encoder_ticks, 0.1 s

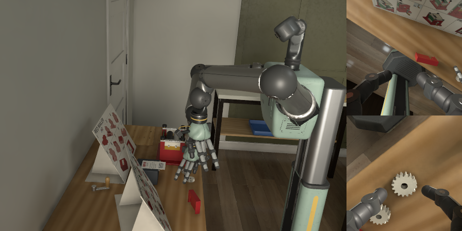R joints 88 16 -117 103 -63 -9 118, 433 -55 39, 0 0 -100, 53 85 0, 48, tips 0 -33 145, 23 101 131, 0 32 147, -23 102 129. L joints 138 53 -130 123 -76 23 -88, 440 298 307, -1 0 -100, 50 -87 0, 34, tips 0 27 145, 23 -103 129, 0 -25 147, -23 -103 129. Torso joints 814. Base. Camera 520 1474 909, 1 -94 -35, -100 -3 6
3046,2229,711,3224,1330,1950,3391,48,0,-33,145,23,101,131,0,32,147,-23,102,129,3620,2654,565,3445,1182,2313,1049,34,0,27,145,23,-103,129,0,-25,147,-23,-103,129,814,0,0,2048

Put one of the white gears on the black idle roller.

3039,2226,708,3217,1335,1946,3386,48,0,-34,145,23,104,128,0,32,147,-23,101,130,3620,2654,565,3445,1182,2313,1049,33,0,26,145,23,-103,129,0,-25,147,-23,-103,129,814,0,0,2048
